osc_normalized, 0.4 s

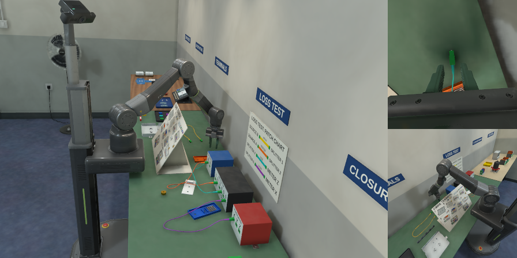R 623 187 48, 0 0 -100, 91 -40 0, 30. Base. Camera 115 -1559 923, 19 90 -39, 98 -18 6

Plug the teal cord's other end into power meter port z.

[0.000, 0.003, -0.180, -0.001, 0.002, -0.010, 0.60, 0.000, 0.000, 0.000]
